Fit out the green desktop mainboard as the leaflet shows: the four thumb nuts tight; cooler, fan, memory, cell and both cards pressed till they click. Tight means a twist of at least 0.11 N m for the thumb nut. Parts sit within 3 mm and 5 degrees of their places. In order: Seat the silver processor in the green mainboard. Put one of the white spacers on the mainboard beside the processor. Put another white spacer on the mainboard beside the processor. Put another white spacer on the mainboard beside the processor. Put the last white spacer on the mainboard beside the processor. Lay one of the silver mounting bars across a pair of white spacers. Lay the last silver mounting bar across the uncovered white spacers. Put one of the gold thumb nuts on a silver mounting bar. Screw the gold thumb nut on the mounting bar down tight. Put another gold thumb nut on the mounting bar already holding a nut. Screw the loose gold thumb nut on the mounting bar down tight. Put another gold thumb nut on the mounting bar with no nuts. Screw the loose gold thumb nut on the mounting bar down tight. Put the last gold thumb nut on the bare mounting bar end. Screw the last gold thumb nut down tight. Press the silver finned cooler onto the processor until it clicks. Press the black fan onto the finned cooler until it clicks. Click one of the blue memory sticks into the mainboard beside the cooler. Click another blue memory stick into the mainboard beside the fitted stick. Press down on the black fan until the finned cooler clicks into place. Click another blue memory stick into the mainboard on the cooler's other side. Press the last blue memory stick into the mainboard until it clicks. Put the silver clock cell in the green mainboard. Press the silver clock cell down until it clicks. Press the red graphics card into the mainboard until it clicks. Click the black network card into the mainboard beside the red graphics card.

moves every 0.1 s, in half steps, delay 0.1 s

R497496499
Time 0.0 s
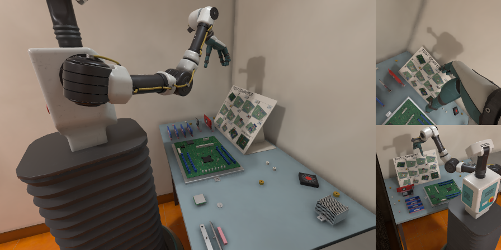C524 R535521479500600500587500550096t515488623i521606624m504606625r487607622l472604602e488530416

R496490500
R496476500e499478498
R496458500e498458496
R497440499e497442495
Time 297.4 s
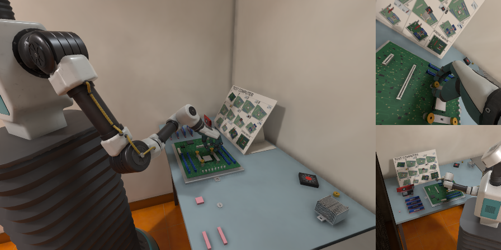C524 R524614425504600500598496518020t514529624i524564625m506564626r490540561l479539555e452574355

R497496499501388502500
R500496500501402502500r500500502l500500503
R500498500501412502500r500500502
R501498502501418502500r500500502
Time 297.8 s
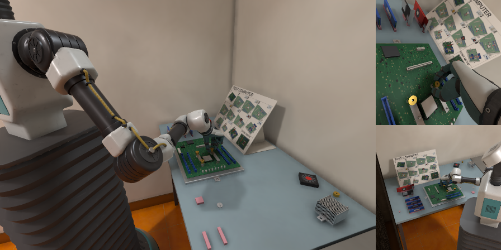C524 R523613425503600502560497580020t515529624i524564625m506565626r490540563l478540558e466561336

R500498500501420502500r500500502l501500501
R503496501501422502500
R502496499502422504500
R503496501502420504500
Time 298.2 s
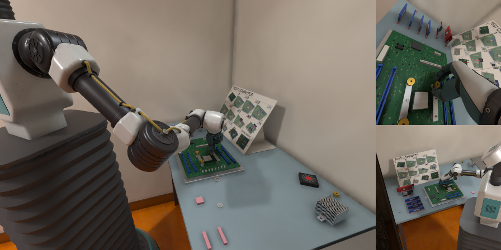C524 R523614425502600503510497600020t515529624i524564625m506565626r490540566l479539560e476552336

R501494502501418502500
R499494503499408503500
R499496503498400501500
R495494504499420503500
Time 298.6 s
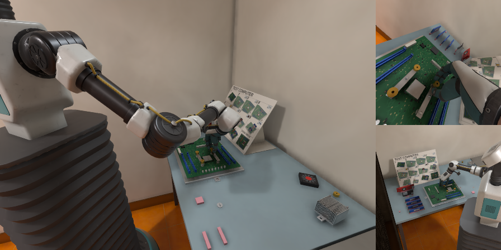C524 R524614425500600503455497589020t515529624i524564625m506565626r490540566l479539560e481552350

R495494503499458503500
hold
hold
R496496497500500500500
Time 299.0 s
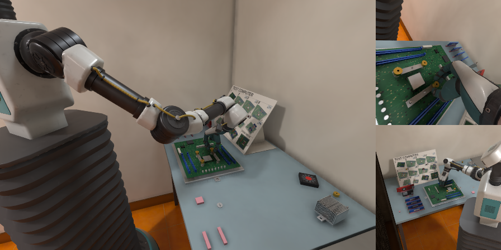C524 R524614426497600502427497568020t515529624i524564625m506565626r490540566l479539560e482553365

hold
hold
R496496502t500505500i500495500m500494500
R496496502500502500500
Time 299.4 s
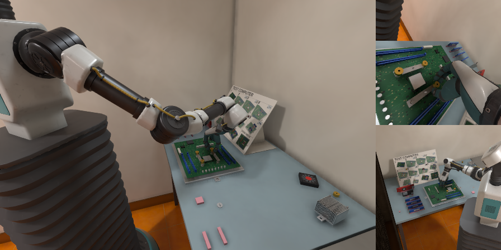C524 R524614425497600502427496568020t515529624i524564625m506565626r490540566l479539560e482553365

R496496500500506500500t500505500i500495500m500494499
R497496499500514500500t500500499i500495500m500494500
R499496498499546498500i500495500m500499500
R498498496499580498500t500506498i500498499m500498498
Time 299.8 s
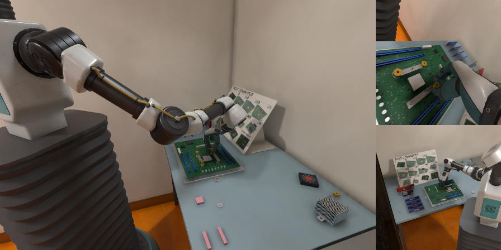C524 R524614426497600502429496571012t515532625i524559626m506559626r490540566l479539560e482553363

R497496495500596500500t501513497i499497498m500497497r500500498l500500498
R496496497502592499500t501517496i498493497m500493497r500500497l500500497
R496496500502586499500t502515496i498492497m500491496
R495496503502582499500i498491497r500500497l501500497
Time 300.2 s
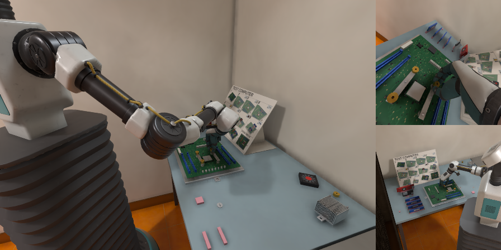C524 R524614425499600502477498597009t515535624i524559626m506559625r490540564l479539558e480551343

R496496502502578499500r500500497
R496496502502578499500l501501498
R496496502501582497500t503514495i498492497r500500497l500500498
R496496502499584498500
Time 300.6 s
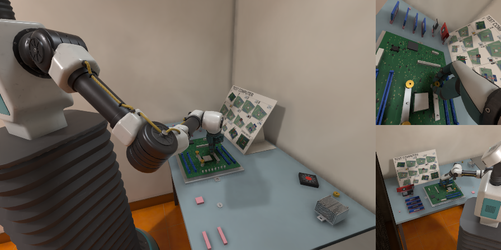C524 R524614425500600503530497595008t514535624i524558625m507559625r491540561l479540555e473554334

R496496502499590498500r500501497l500500498
R497496504499602498500
R497496504499614498500
R497496504499618498500r499501499l500501499
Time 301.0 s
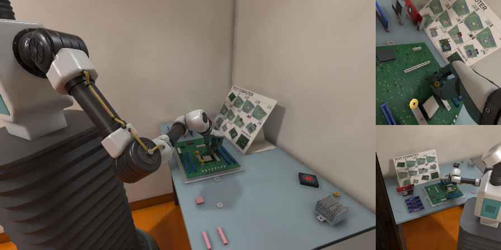C524 R523614425502600502579497561008t515535624i524558625m507559625r491541558l479540553e460566340

R499496503499618498500
R499496503497618499500
R499494503497618499500r500501499l500501499
R499494503498618501500
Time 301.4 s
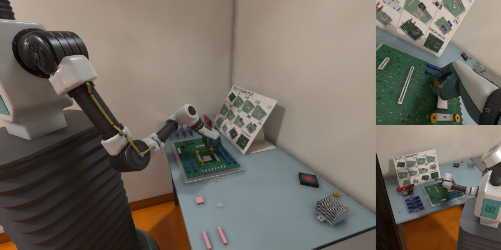C524 R523614425503600501599497488008t515535624i524558625m507558625r490542557l478541552e449576363

R499494503498618501500
R499494503498616501500
R498494501496596500500t501508498i499496499m499496498
R498494501497554499500t500501500i500499500m500499500
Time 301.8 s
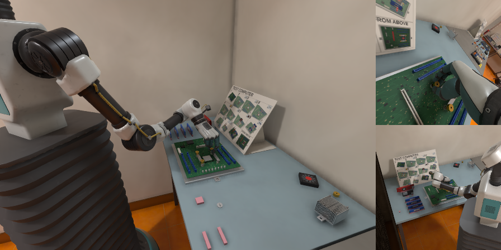C524 R523614426502600499562498421008t515535624i524558625m507558625r490542556l478542551e452571387

R497494499498496501500t500498500i500502500m500502500
R497496499500440500500t501496500i500504500m501504500
R496496497500402500500t501496500i500505500m500504500
R495496498500386500500m500503500
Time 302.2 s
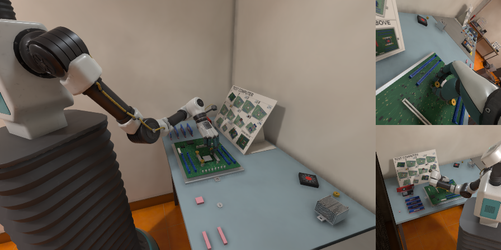C524 R524614426502600497555497417014t515532624i524560625m506561626r490542556l478542551e453570389

R496496497500384500500r500499502l500499501
R497498499500382500500r500497503
R499498498500382500500r500499506l501498505
R497496499502384499500m500501500r500499504l501499504
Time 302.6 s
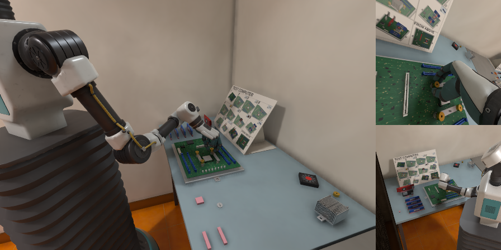C524 R523614426503600499598497479019t515530624i524564626m506564626r490541558l478541552e449576367

R497496499502382499500r500500503
R497498499503382501500r500500502l500500502
R499498498501388502500r500500502
R499496498501402502500r500500502l500500502
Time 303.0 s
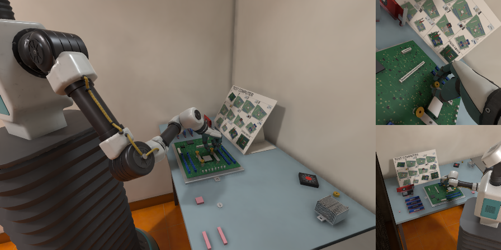C524 R523614426503600501584496555020t515530624i524564626m506565626r490540562l479540556e458569343

R500496500501412502500r500500502l500500502
R501496502501418502500r500500502
R503498501501420502500
R502496499501422502500l501500501
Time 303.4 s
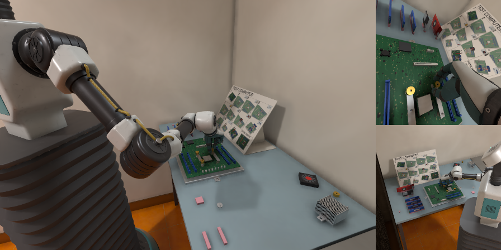C524 R523614425502600502536497593020t515530624i524564626m506565626r490540565l478539559e471556334

R502496499501422502500
R502496499501420502500
R501496502501418502500
R499496503499408503500
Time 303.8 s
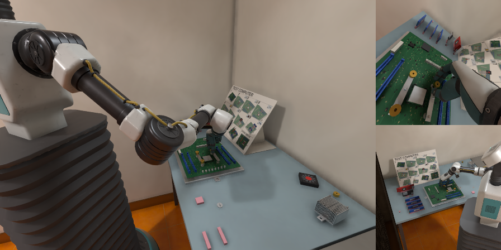C524 R524614425501600503483497599020t515530624i524564626m506565626r490540566l479539559e479551341

R499496503499400503500
R497494504499420503500t500499500
R495494503499456503500
hold
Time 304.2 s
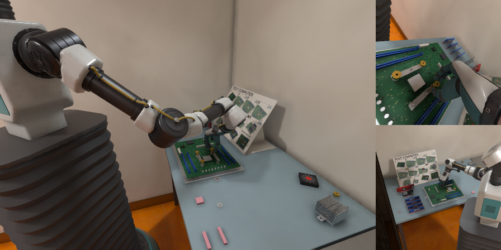C524 R524614426498600503430496572020t515530624i524564626m506565626r490540566l479539559e482553362

hold
hold
hold
R498496501500502500500t500502500i499496500m500497500
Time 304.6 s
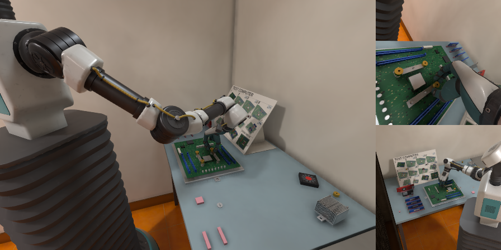C524 R524614425497600502426496567021t515529624i524564626m506565626r490540566l479539559e482553365

R498496501500504500500t500505500i499494500m500494500
R497496499500506500500i500494500
R497496499500512500500t500505500i500494500m500494500
R499496498499546498500t500499500i500499500m500494500
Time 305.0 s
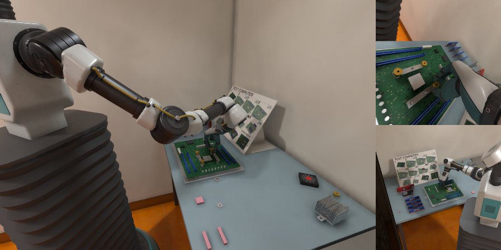C524 R524614426497600502428496569013t515532625i524559626m506560626r490540566l479539559e482553364

R498498496499582498500t500506498i499496498m500497498
R496498495499596498500t501512496i498493497m500496497r500500498l500500498
R496496495502592499500t501516495i498491497m499493496r500500497
R496496500502584499500t502514496i498491497m499491496r500500497l500500497
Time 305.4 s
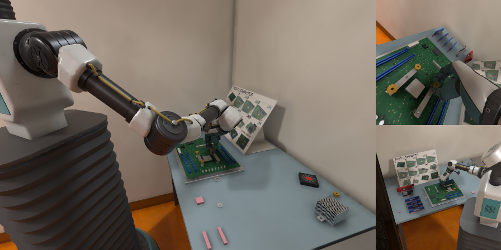C524 R524614425499600502463498593010t514534624i524558626m507559626r490540565l479539559e480552348

R496496500502582499500t503513496r500500497
R496496502502578499500r500500497l501500498
R496494502502580499500m500492496r500500497l501501498
R496494502502582499500r500500497l500501498
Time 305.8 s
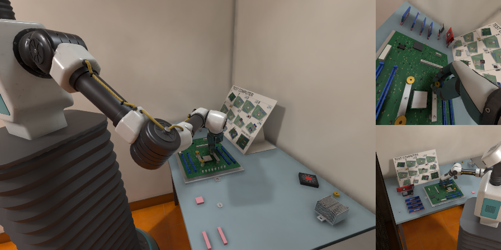C524 R524614425500600503518497598008t514535624i524558626m506558626r490540561l479540556e475552335

R496494502499586498500
R496496502499590498500r500501497l500500498
R496496502499602498500
R496496502499612498500l500501498
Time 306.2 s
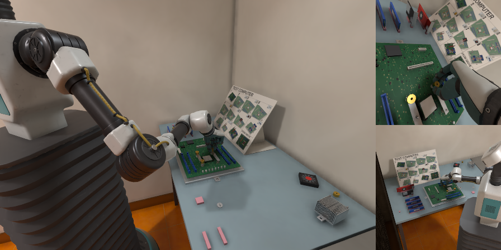C524 R523614425501600503567497574008t514535624i524558626m506558625r490540558l479540553e464563337

R497494504499618498500
R497494504497618499500r499501499l500501499
R497494504497618499500
R499494503497618499500
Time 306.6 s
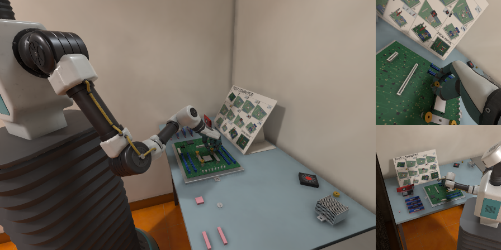C524 R523614425503600501600497507008t515535624i524558626m506558625r490541557l478542552e451575357

R499494503497618499500r500502500
R499494503497616499500
R499494503498616501500
R498494501498598501500t502508497i499495498m500496498
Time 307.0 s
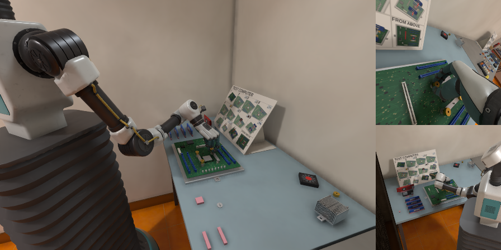C524 R524614426502600499576497435008t514534624i524558626m506558625r490543556l478542551e450573382

R498494501498554501500t500501500i500499500m500499500r500499500
R496494502497496499500t500498500i500502500m500502500
R496494500500440500500t501496500i500504500m500504500
R495496498500404500500t501496500i500505500m500504500
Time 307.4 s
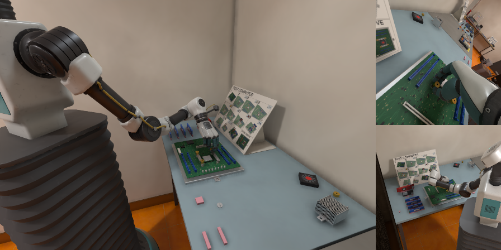C524 R524614426501600497545497411011t514533624i524559626m506559626r490542556l478542551e455568392

R496496497500386500500t500498500
R496496497500384500500t500499500i500504500m500502499r500500501l500500501
R498498496500382500500r500498503l500499501
R498496496502384499500i500501500m500501500r500498506l501498505
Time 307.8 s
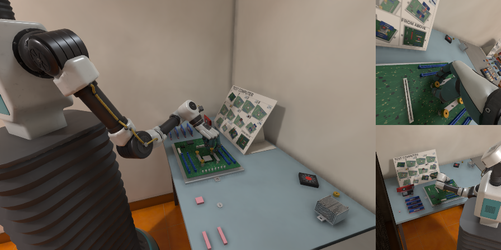C524 R523614426503600498592497461019t514530624i524564626m506563626r490542557l478542551e449576374

R499498498502384499500r500499504l500499503
R497496499502382499500r500500503
R497498499501384502500r500500502l501498503
R497496499501388502500r500500502l501498503
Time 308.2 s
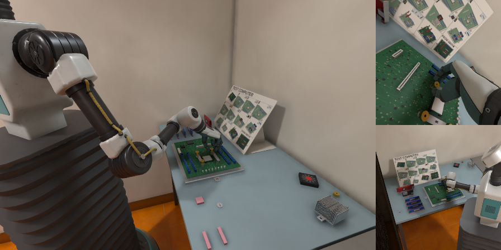C524 R523614425504600501593496537020t514530624i524565626m506565626r490540562l478540555e454572349

R500496500503400501500r500500502
R500496500503414501500r500500502l500500501
R502498499501420502500r500500502l500501501
R503498501499422503500
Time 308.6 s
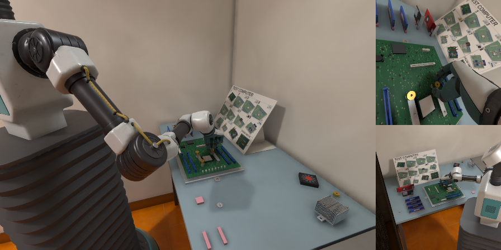C524 R523614425502600503547496588020t514530624i524565626m506565626r490540564l479538558e469558335

R503496501501422502500l500501501
R503496501501420502500l500500501
R502496499501420502500
R501496502499416503500
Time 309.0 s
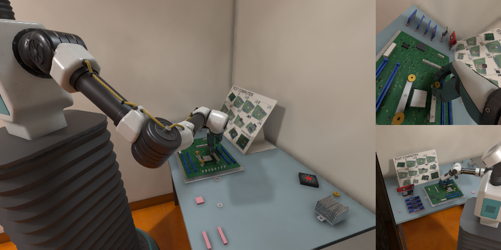C524 R523614425501600503497497600020t514530624i524565626m506565626r490540566l479539559e478551338

R501496502499410503500
R499496503499400503500
R496494502501420502500
R493494503499458503500
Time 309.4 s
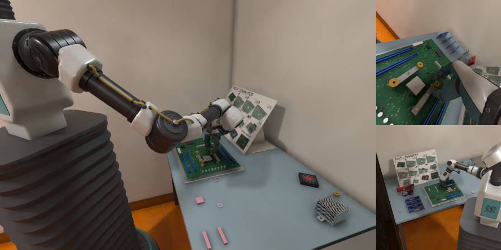C524 R524614425499600503440497580020t514530624i524565626m506565626r490540566l478539560e481553357

hold
hold
hold
hold
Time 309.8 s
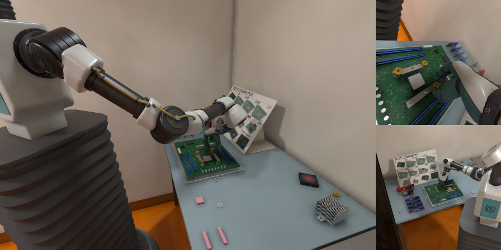C524 R524614426497600502426497568020t514530624i524565626m506565626r490540566l478539560e482553365

Rt501501501i500496500m500497500
R497496499500502500500t501504501i500493500m500494500
R497496499500504500500i500493499
R497496499500514500500i500493500m500494500
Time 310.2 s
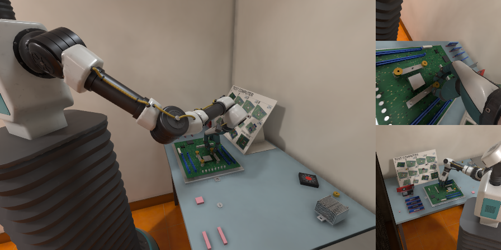C524 R524614426497600502427497568014t515531625i524560626m506560626r490540566l478539560e482553365

R499496498500546500500t500503499i499498499m500499499
R498498496499582498500t500509497i499496498m500497498r500500499l500500499
R497496495499596498500t501515495i498494497m500495497r500500497l501500497
R495496498502590499500t502516495i498491497m499492497
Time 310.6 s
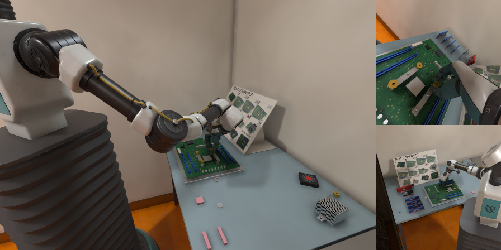C524 R524614425499600502456498590010t514534624i524558625m506559625r490540565l478539559e481553354

R496496500502584499500i498491497m499492496r500500497l501501497
R496496502502582499500m499491496r500500497l501501497
R496494502502580499500r500500497
R496494502502580499500m500492497r500500497l500500498
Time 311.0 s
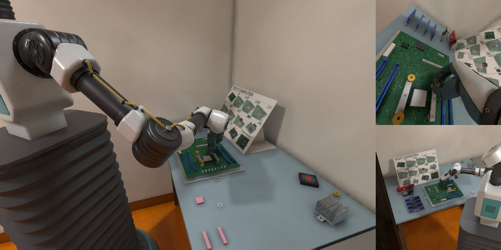C524 R524614425500600503511497599008t514535624i524558625m506558625r490540561l479540555e477551337

R496494502501580497500t504514495m500493497r500500497l500500498
R496494502501584497500
R497496504499592498500r500501498l500501498
R497496504500604500500
